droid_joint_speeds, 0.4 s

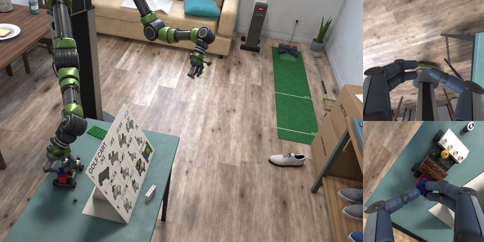R joints 38 44 38 -42 -71 -101, 550 -680 96, -3 -4 -100, 30 95 -4, 10, tips 0 -15 129, 12 12 131, -12 12 131. L joints 0 33 78 41 -104 106, 655 150 207, 0 0 -100, 5 -100 0, 20, tips 0 19 129, 12 -18 131, -12 -18 131. Torso joints 659. Base. Camera 1359 -1169 1142, -38 67 -64, 82 56 10

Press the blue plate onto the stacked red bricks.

[0.00, 0.01, -0.06, -0.01, 0.03, 0.04, 1.00, 0.000, 0.000, 0.000, 0.000, 0.000, 0.000, 0.000, 0.000, 0.000, 0.00, 0.00, 0.00, 0.00, 0.00, 0.00, 0.84, 0.000, 0.000, 0.000, 0.000, 0.000, 0.000, 0.000, 0.000, 0.000, 0.000, 0.000, 0.000, 0.000]
